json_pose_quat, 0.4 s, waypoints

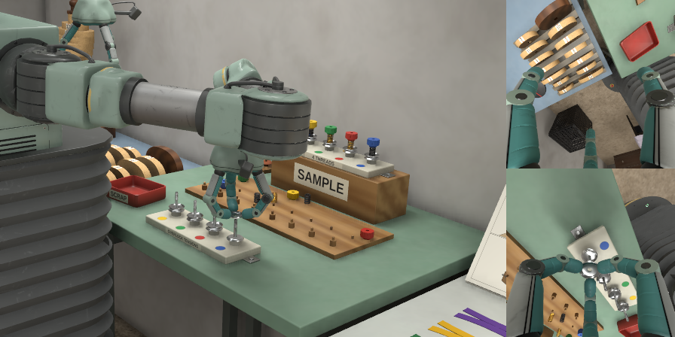R 345 -308 70, 0 0 -100, -49 87 0, 24, tips 0 -21 132, 17 9 132, -18 9 132. L 382 231 260, 0 0 -100, 0 -100 0, 142, tips 0 82 147, 71 -41 147, -71 -41 147. Base. Camera -494 -1268 559, 64 70 -30, 75 -66 4
{"right": {"position": [0.345, -0.308, 0.070], "rotation": [0.001, 0.255, -0.967, 0.000], "gripper": 0.024, "thumb": [0.000, -0.021, 0.132], "index": [0.017, 0.009, 0.132], "middle": [-0.018, 0.009, 0.132]}, "left": {"position": [0.382, 0.231, 0.260], "rotation": [0.001, -1.000, -0.001, 0.001], "gripper": 0.142, "thumb": [0.000, 0.082, 0.147], "index": [0.071, -0.041, 0.147], "middle": [-0.071, -0.041, 0.147]}, "base": [0.000, 0.000, 0.000]}

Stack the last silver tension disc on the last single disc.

{"right": {"position": [0.344, -0.310, 0.062], "rotation": [0.002, 0.259, -0.966, 0.003], "gripper": 0.010, "thumb": [0.000, -0.015, 0.129], "index": [0.009, 0.005, 0.128], "middle": [-0.011, 0.006, 0.128]}, "left": {"rotation": [0.000, -1.000, -0.001, 0.001]}}
